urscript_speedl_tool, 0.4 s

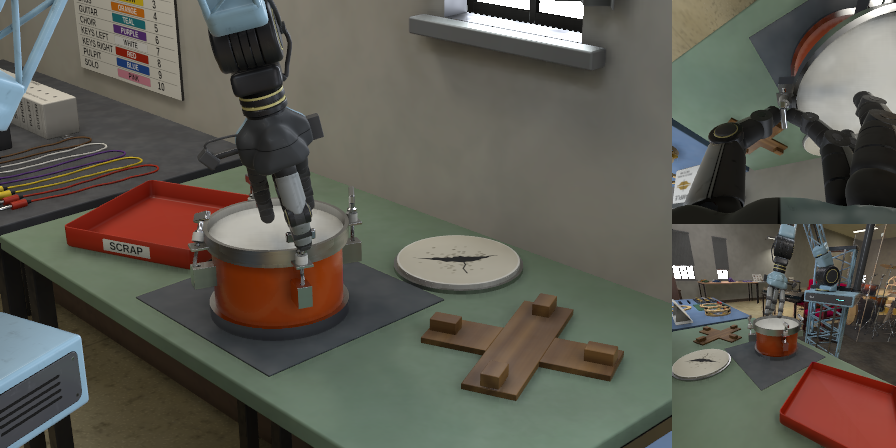R -66 578 1415, 20 98 4, -22 0 98, 4, tips 0 -15 176, 30 98 175, 0 12 178, -30 98 175. Camera 1555, -1 37 93, 100 3 0

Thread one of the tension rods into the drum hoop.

speedl(in_tool([0.002, 0.000, 0.009, 0.00, 0.00, 0.00]), a=5)
rq_move(255)
set_thumb([0.000, 0.000, 0.000])
set_index([0.000, 0.000, 0.000])
set_middle([0.000, 0.000, 0.000])
set_ring([0.000, 0.000, 0.000])
